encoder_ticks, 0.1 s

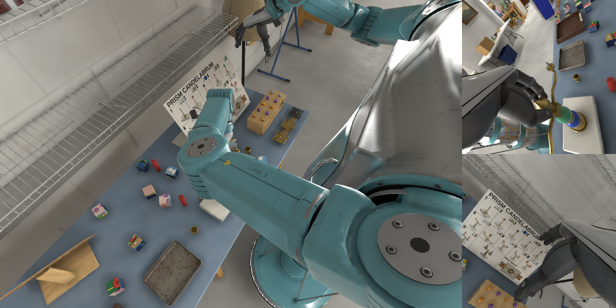R joints 36 52 -24 116 45 -87 34, 479 -316 417, 0 0 -100, 100 0 0, 96, tips 15 -12 123, 21 106 124, 4 106 125. L joints 68 -5 -98 57 78 -109 -172, 388 54 229, 0 0 -100, 53 -85 0, 18, tips 17 -29 124, 25 -62 125, 7 -62 125. Torso joints 500. Base. Camera 145 347 875, 31 -46 -83, -85 -52 -3
2459,2639,1778,3364,2557,1060,2439,96,15,-12,123,21,106,124,4,106,125,2817,1995,931,2698,2934,809,94,18,17,-29,124,25,-62,125,7,-62,125,500,0,0,2048

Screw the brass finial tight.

2459,2639,1777,3364,2557,1059,2439,96,15,-12,123,21,106,124,4,106,125,2817,1998,931,2702,2934,809,98,3,16,-46,119,23,-54,123,6,-55,122,500,0,0,2048
